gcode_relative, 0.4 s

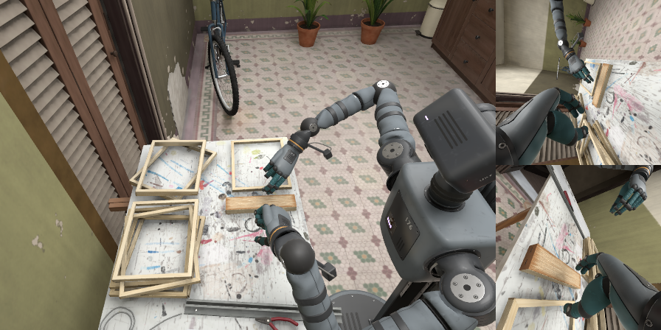R 394 -296 77, 55 -6 -83, 34 93 16, 70, tips 15 4 124, 24 89 125, 6 89 126, -10 40 66, -22 39 60. L 446 -22 205, 52 -30 -80, 35 93 -12, 24, tips 15 -27 125, 23 -66 125, 6 -66 125, -10 -41 66, -22 -39 59. Camera 481 420 896, -1 -70 -72, -100 4 -2

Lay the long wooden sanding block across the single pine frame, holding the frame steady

T1 G91 G1 X15.6 Y28.8 Z-12.1 A-6.6 B-0.5 C13.3 S70.2
T2 G91 G1 X0.0 Y0.0 Z0.0 A0.0 B0.0 C0.0 S24.2
